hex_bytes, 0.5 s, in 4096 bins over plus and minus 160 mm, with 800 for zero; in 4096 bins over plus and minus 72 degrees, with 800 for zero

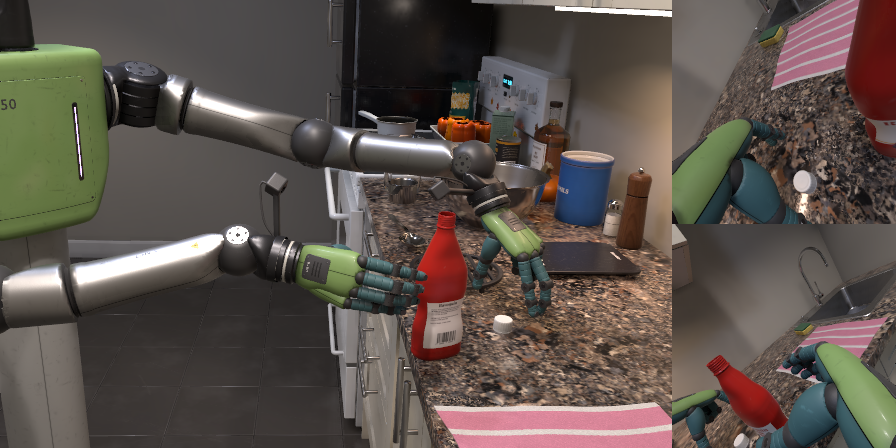R 94 365 874, 86 28 43, 48 -14 -87, 88, tips 15 -5 124, 21 98 126, 4 98 125, -12 99 122, -28 99 105. L 287 446 985, 0 100 1, -63 -1 77, 96, tips 15 12 123, 24 -105 124, 6 -106 126, -10 -40 66, -21 -39 59. Camera 510, 1 32 95, 100 -3 0

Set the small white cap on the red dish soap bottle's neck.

7FF81E9788008008003187FD8478018007BE8048007BB8008007C280080C7DB80E7E281189880080080029C7FF73481D7F987E8077FD8807FF800800800800800800
